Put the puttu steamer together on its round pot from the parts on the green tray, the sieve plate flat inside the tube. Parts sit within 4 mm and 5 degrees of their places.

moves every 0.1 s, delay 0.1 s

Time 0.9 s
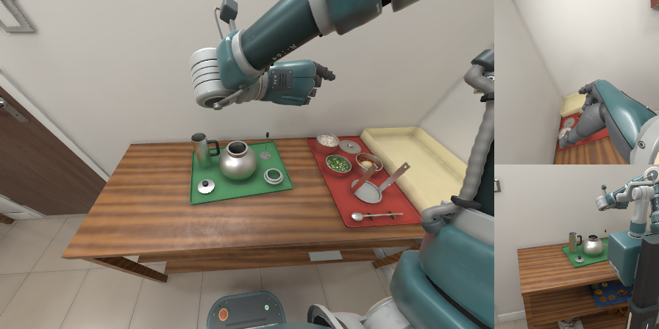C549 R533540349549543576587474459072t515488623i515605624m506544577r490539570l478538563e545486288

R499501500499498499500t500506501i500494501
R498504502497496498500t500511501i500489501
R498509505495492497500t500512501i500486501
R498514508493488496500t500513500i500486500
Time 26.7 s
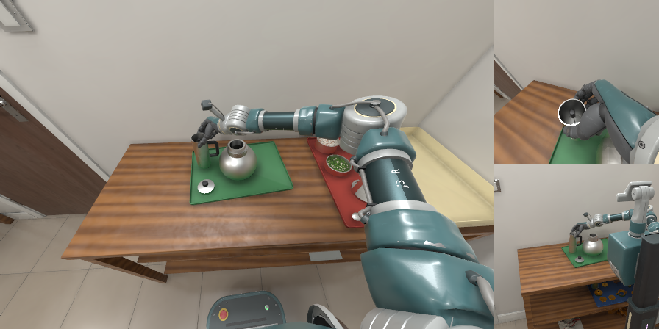C549 R455604377432572488483501599053t515508625i522576626m504576626r488569622l472570609e562551319

R499461499
R502452499
R504448498
R509447497
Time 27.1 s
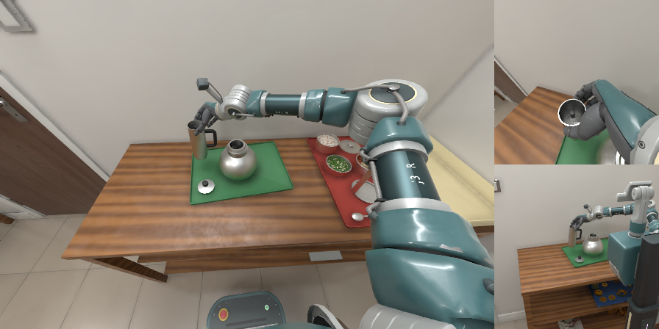C549 R455588377432572488483501599053t515508625i522576626m504575626r487567621l472570609e563543318

R514449496
R524454495e520482489
R533461494
R542472492
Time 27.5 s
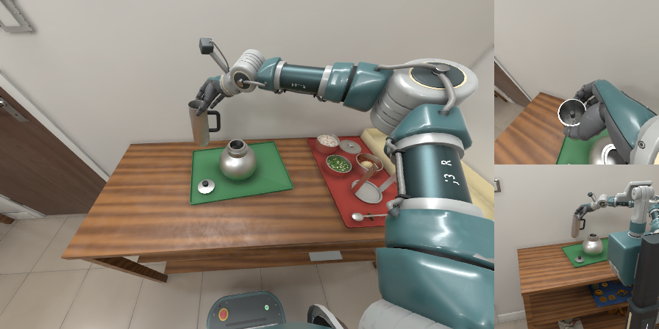C549 R465567376432572488483501599053t515508624i522576626m504575626r487567621l472570609e572533313

R547484491
R546493491
R542497491500500500500
R534501492
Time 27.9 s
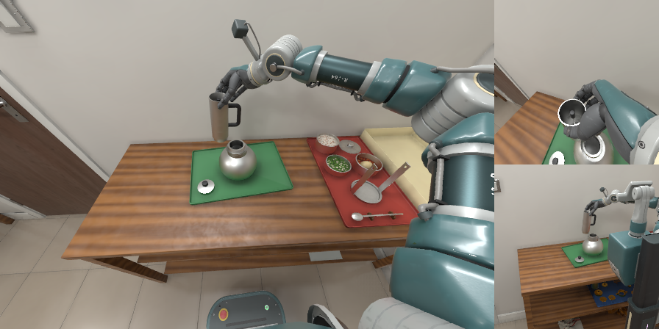C549 R482562373432572488483500599053t515508624i522576626m504575626r487567621l472570609e584534307

R526504494e519505487
R515505496e511503492
R508506497
R503505498
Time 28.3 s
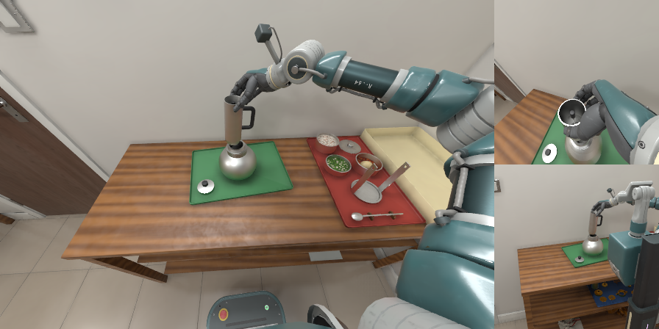C549 R492565371432572488483501599053t515508624i522576626m504575626r487567621l472570609e593536301

hold
R499500498
hold
hold
R499499499t503533494m501488496
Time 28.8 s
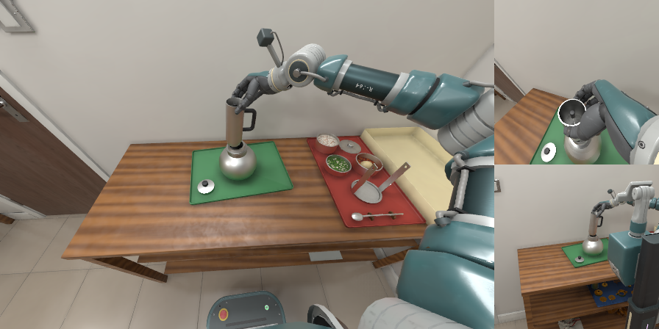C549 R492566371432572488483501599053t515508624i522576626m504575626r487567621l472570609e594537301

hold
R501501499
R503503500
R505504500
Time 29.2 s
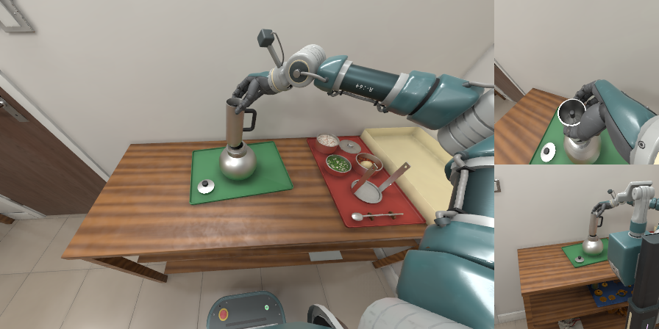C549 R493566371432572488483501599053t516508624i522576626m504575626r487567621l472570609e594537301

R505505501
R503507500
R501510499
R499510499
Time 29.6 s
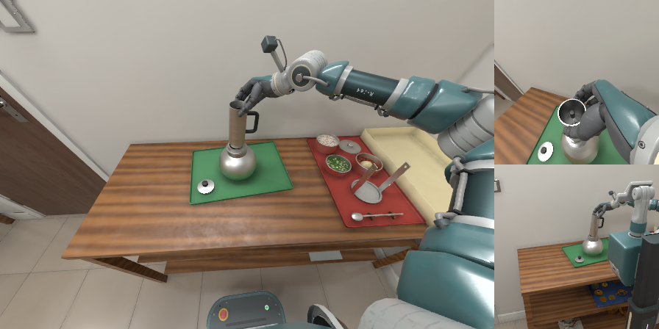C549 R495570372432572488483501599053t516508624i522576626m504575626r487567621l472570609e595539300

R498509499
R496505499500500498500
R493501498500500495500
R490500499500500493500
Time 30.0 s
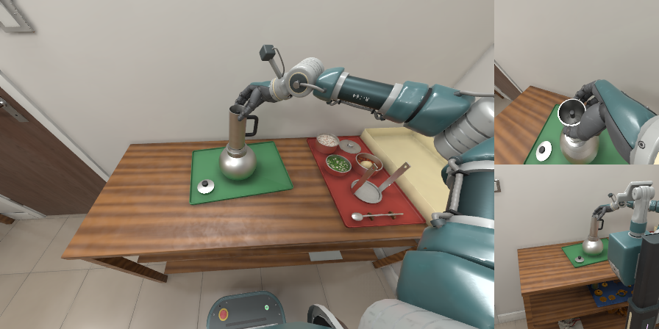C549 R493572372434574488483501599053t516508624i522576626m504575626r487567621l472570609e593539301

R490500499500500493500
R493499499500500495500t501533494m500488496r500499500
hold
hold
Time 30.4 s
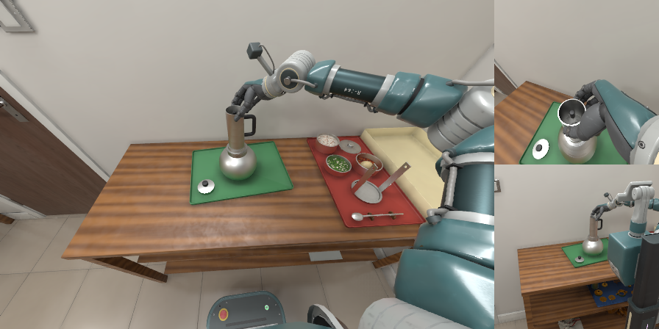C549 R491573372439578488483503599053t516508624i522576626m504575626r487567621l472570609e591537303

R499500499t500530495i499482496m500489496
R498501498t500514500i499492499m500495499r501500500
Rt500499500i500501500m500501500r500501500
R499499499l500501500
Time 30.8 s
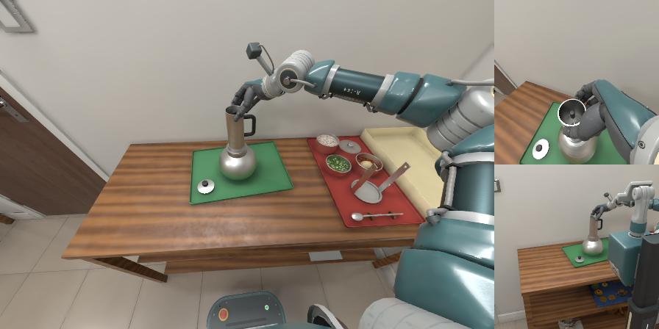C549 R491573372439578488483502599054t516506625i521576626m504575626r488567621l472570609e590537303

R499490499t500499500i500502500m500502500r500502500l500502500
R498478498t500499500i500502500m500502500r500503500l500503500
R497463496500503499500t500497500i500504500m500504500r500504500l500505500
R493457492500505498500t500494500i500511500m500512500r500513500l500515500e494475496
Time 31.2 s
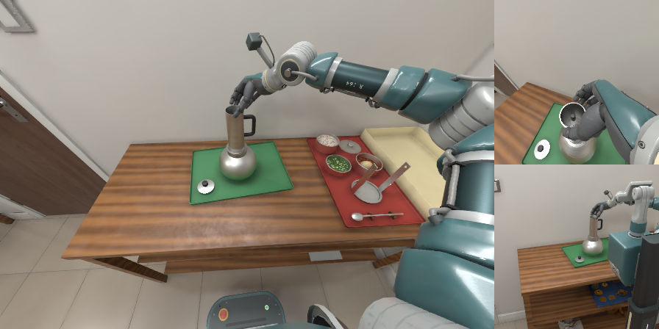C549 R491567372439578488484503599059t516504624i521578626m504578626r487570621l472572609e590536303

R478467479501507498500t500492500i500514500m500515500r500519501l500520498
R463484465500508498500t499496500r500517501l500516498
R455498459500509497500t499501500r500512500
R456506459500510497500r500506499l500503499
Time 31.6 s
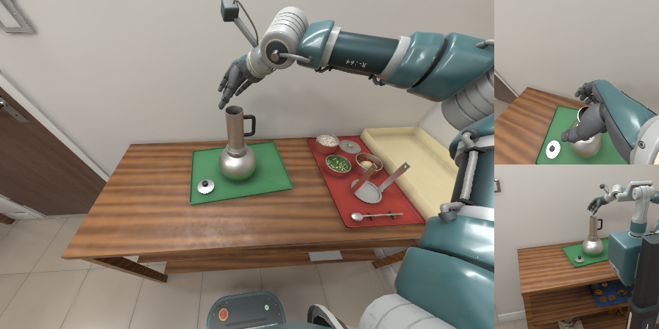C549 R481556363440580495494503600080t515497624i521592626m504593626r487590623l472593608e586525302

R461521463500512497500
R467535468500513497500t500501500
R475547476500512497500t500501500e464497515
R481553482500511497500
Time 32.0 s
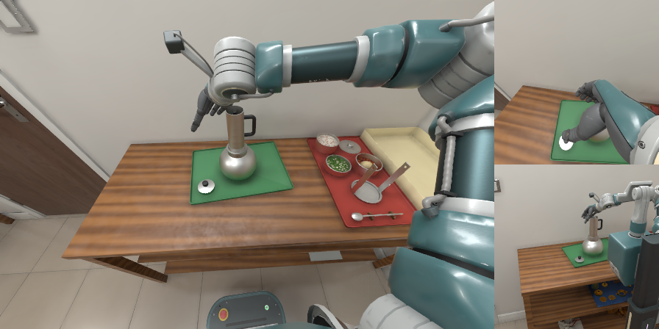C549 R466569349445583506514501599078t515500624i521593626m504593626r487594622l472595607e569517308

R487556487500510498500
R490557490500509498500
R493558492500508498500e472526518
R494558493500507498500e473528516
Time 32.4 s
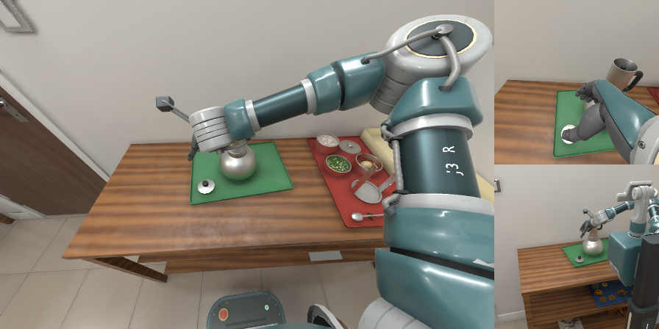C549 R462590345448585513525501597078t515500624i521593626m504593626r487594622l472595607e559522314

R496556495500506498500e476531514
R498552497501505498500e479532512
R499540498501504499500
R499526498500503500500
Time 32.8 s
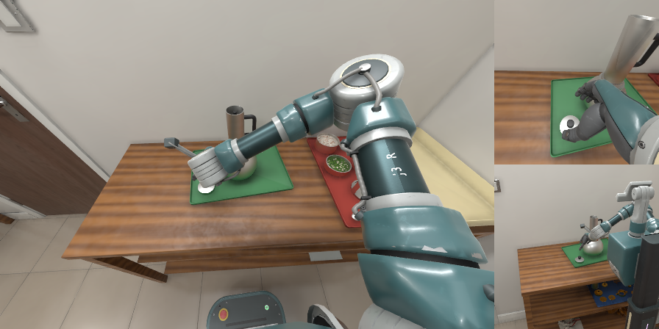C549 R461614344452586518534499594078t515500624i521593626m504593626r487594622l472595607e548537320

R499512498
R499504499
hold
hold
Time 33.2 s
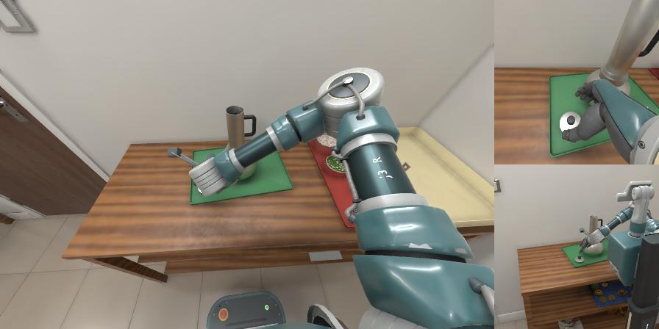C549 R461617344452586518535500594078t515500624i521593626m504593626r487594622l472595607e547540321

hold
Rt500499500i499502500m500494499r500499500
Rt500495500i497506500m500476491r500483497l501492503
Rt500491499i495510499m501456470r501456480l504467501
Rt500490499i495509498m502461455r502453460l507446481
Rt500493499i497505498m501479461r503470452l506456455
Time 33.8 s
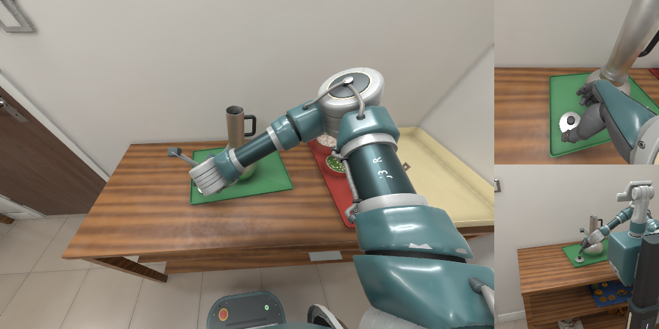C549 R461617344452586518535500594073t515495624i518600625m505565613r487571616l473581611e547540321

Rr501489471l501482456
Rr501498489l501499476
Rr500500498l500502493
Rr500501495l501500496
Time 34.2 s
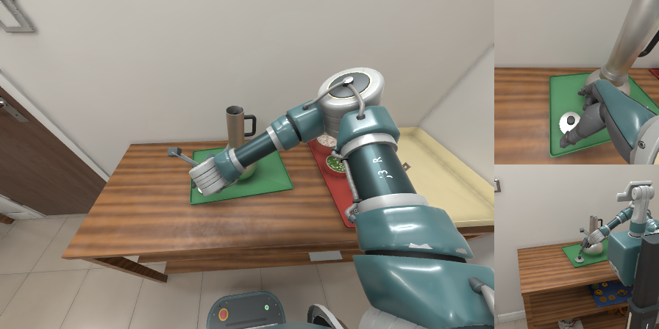C549 R461617344452586518535500594069t515488623i515601625m506544575r490540571l478539563e547540321

Rr500501496
Rr500500498l500500498
Rr500500499
hold
R499501499t500507501i499498500
R499507499t500512501i499493500
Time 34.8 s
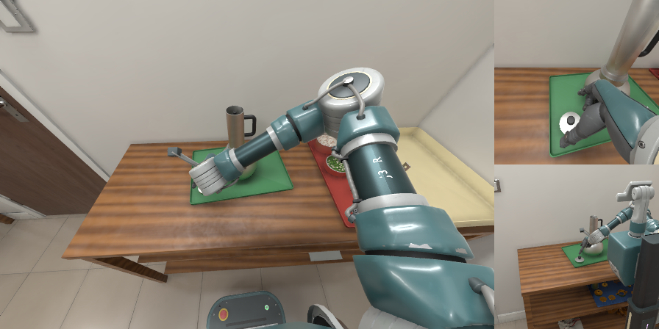C549 R461617344452586518535500594069t515488623i515601625m506544575r490541566l478539559e547540321

R498516500t500515501i500491500
R497525501t500512500i500493499
R496530501t500512500i500491499e493528503
R497529501501500500500t500513500i500489500e499532503
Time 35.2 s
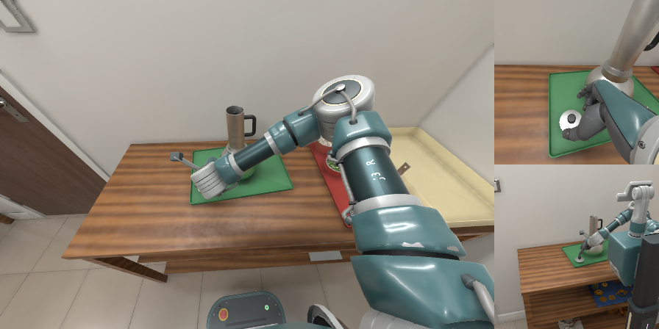C549 R460623344452586518535500594048t515504624i515591626m506544575r490541566l478539559e545544322

R498524500t500512500i500488500e499529503
R499518500t500499500i500499500
R499515499t501510499i501489499m501500498r500500499l501500499
R499507499t500499500i500497500m501500500r500499500l501500500
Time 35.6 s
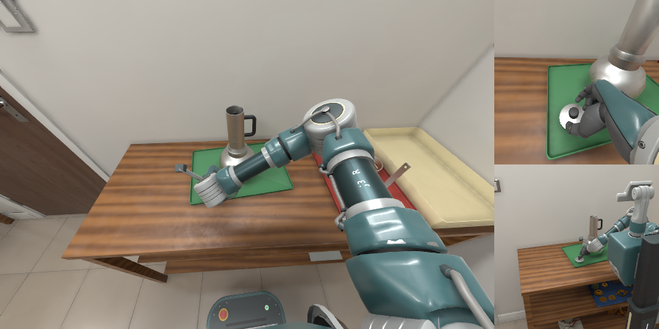C549 R460634345452586519535499594032t515515625i515580625m506544574r490541566l478539559e544555322

Rt500503500i500495500
R499500499t500508499i500492499m499500500
Rt502523495i503478495m500500497r500500497l500500498
Rt500502500i500499500m500500501r500501500l500500501
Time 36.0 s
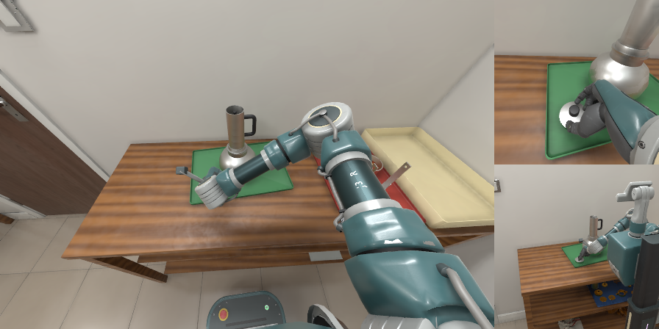C549 R459636345452586519535499594018t515524624i515569625m506543574r490540566l479539559e544556322

Rt499496501i499505501m500500501l500500501
Rt500502500i500497500r500501500l500500501
Rt501514497i501486497m500500497r500500497l500500497
Rt502520494i503480494r500500497l501500497
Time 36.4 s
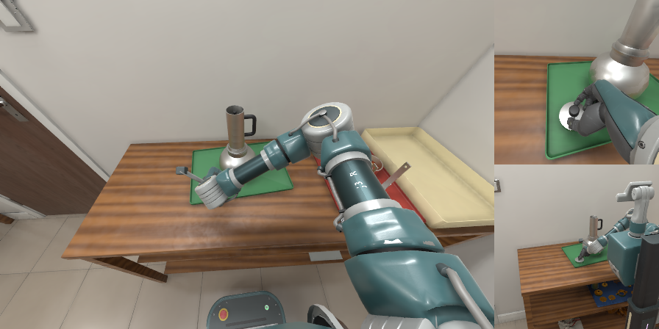C549 R459636345452586519535499594011t515528623i516565624m506543574r490541565l479539559e544556322

Rt500501500i500501500m500500501r500500501l500500501
Rt500508498i500494498m500500501r500500501l500500501
Rt501515496i501486496m500500497r500501498l500501498
Rt502518495i502483494m500500497r500500497
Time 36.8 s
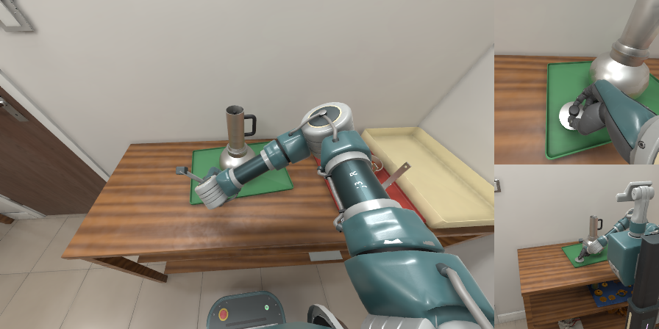C549 R459636345452586519535499594009t515530623i516564624m506543573r490540565l479539559e544556322

Rt502518495i503482494m500500497r500500497
R500498499t502518494i503482494m500500497r500500497l501501498
R499490499m500500497l501501498
R499479499t502518494m500500497r500500497l500501498
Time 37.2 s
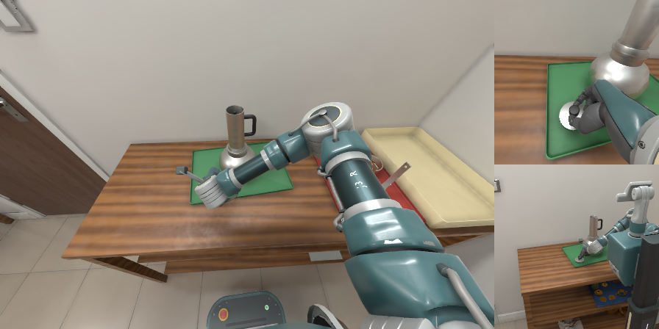C549 R460635345452586519535499594008t515531623i516563625m506544568r490541560l479540555e544555322

R499465499
R500455499m500500497r500501497l500500498
R500448500
R501445501
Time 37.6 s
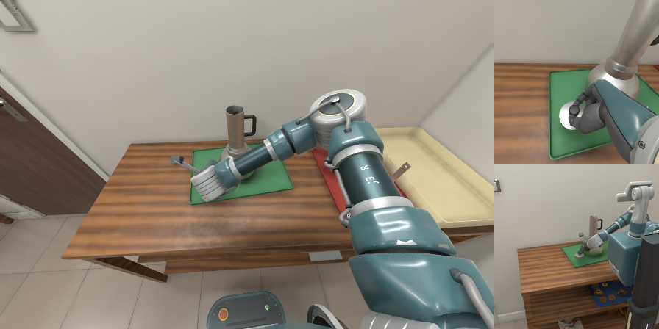C549 R460623345452586519535499594008t515531623i516563625m507544565r490541558l479541553e547548322

R501444501m500501499r499501499l500501499
R503445502e511464490
R504445503
R505445504
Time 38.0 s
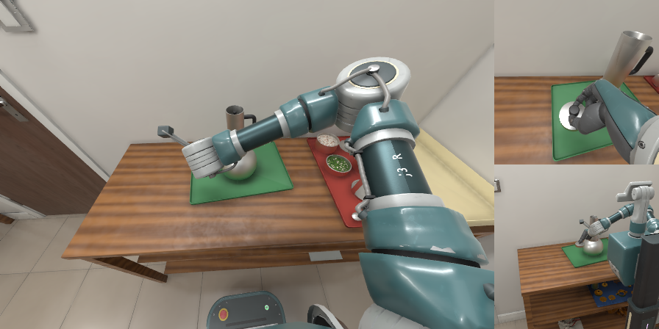C549 R461600346452586519535499594008t515531623i516563625m507544563r490542556l478542551e552533319

R507446506
R510446508
R513447511
R517450514
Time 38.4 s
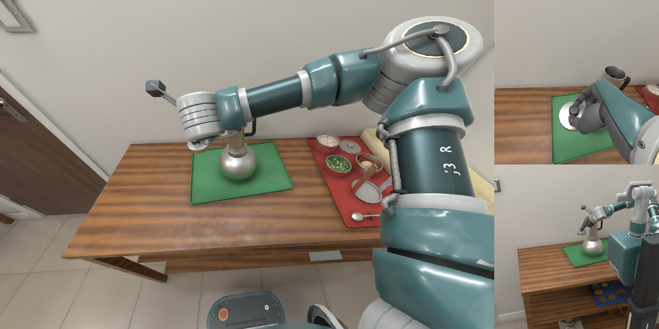C549 R465575349452586519535499594008t515531623i516563625m507544563r490542556l478542551e561519312

R523455518
R528461522
R534469527
R537478530e527503489
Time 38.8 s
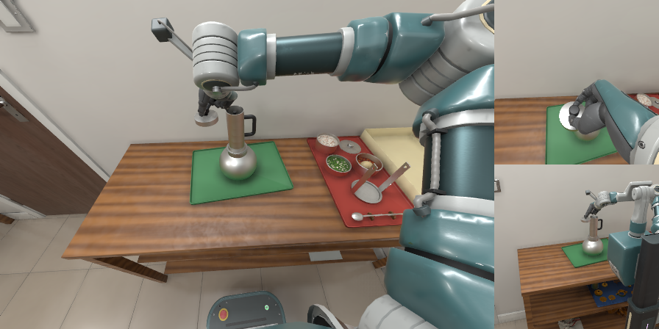C549 R475557357452586518535499594008t515531623i516563625m507544563r490542556l478542551e571517307

R537489530e525507491
R533499526501501500500e522511494
R522509517e515512498
R510514508e508509500
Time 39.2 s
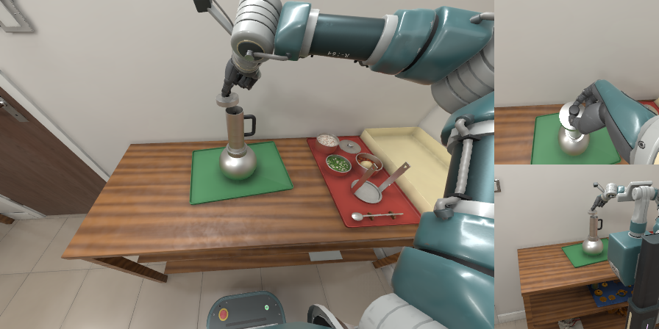C549 R488554368452586519535499594008t515531623i516563625m507544563r490542556l478542551e579519304

R501511501
hold
hold
hold
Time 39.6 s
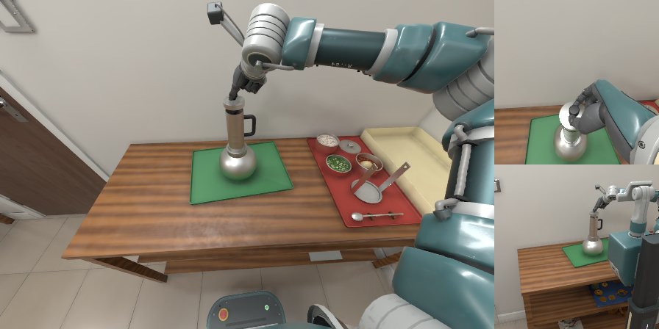C549 R491558370452586519535499594008t515531623i516563625m507544563r490542556l478542551e581521304

R499506498
R499512498499500500500
R499515498
R499512498
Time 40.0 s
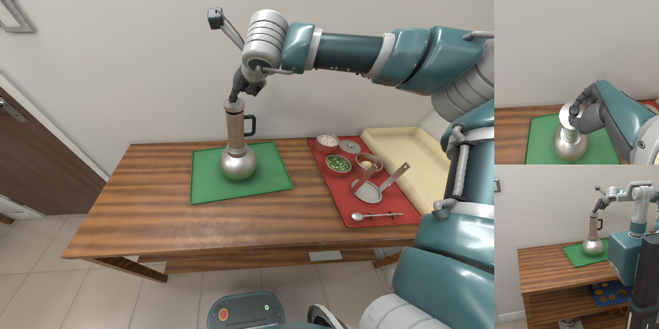C549 R491561370452586518535500593008t515531623i516563625m507544563r490542556l478542551e581523305

R499510498
R499507499
R499504499
hold
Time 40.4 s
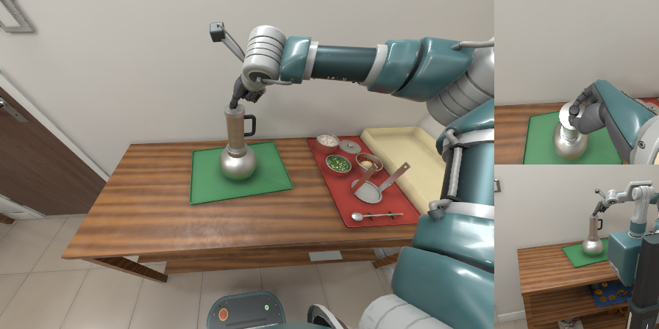C549 R491565370452586518536500593008t515531623i516563625m507544563r490542556l478542551e581524305

hold
Rt502509497i501490497
R499498499t501500500i500499500
R500492498t500499500i500501500
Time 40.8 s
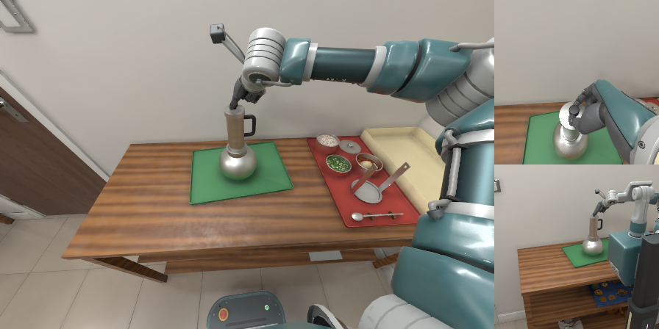C549 R491565370452586518535500593009t516530624i516563625m507544563r490542556l478542551e581524305

R503484497t499499500i500502500
R514479493t499499500i500502500
R526479489t500498500i500502500
R536481485t500490500i500509500m500499504r500498503l500500502
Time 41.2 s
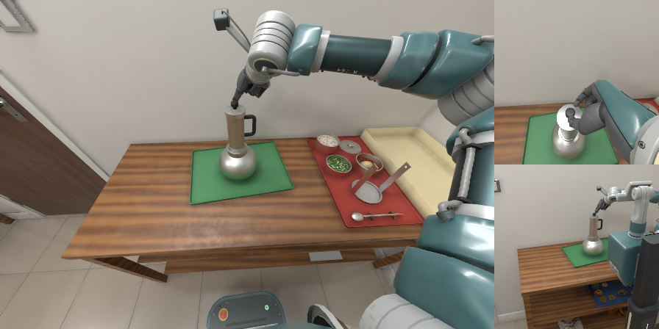C549 R495559369452586518536500593012t515528624i516566625m507544563r490542556l478542551e584523303

R539483484t500485500i499515500m500499507r500498506l501498505
R537485485t500487500m500499507r500498506l500499503e531504474
R532487487m500500506r500500503l501498505
R523490490m500500504r500500502
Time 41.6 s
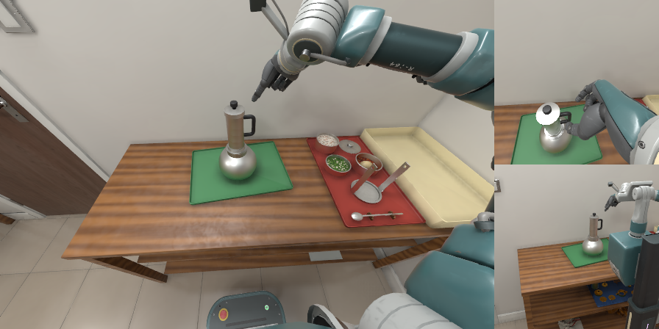C549 R512552362452586519535500593034t515513624i515581625m507543571r490540562l478540556e598524291

R515494492r500500502
R507497496r500500502l500500502
Rt500499501m500500501r500500502
R499499499r500500502
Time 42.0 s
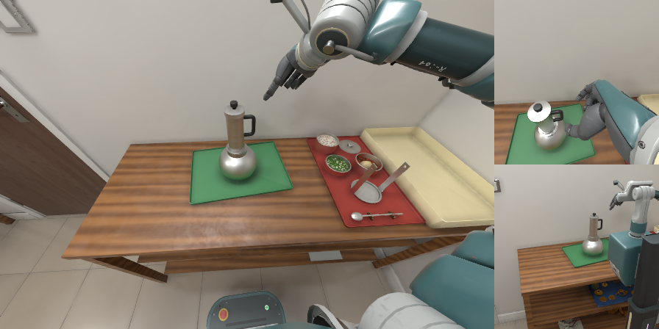C549 R517550361452586518535500594035t515512624i515581625m507543574r490540565l479539559e601526288

hold
hold
hold
hold
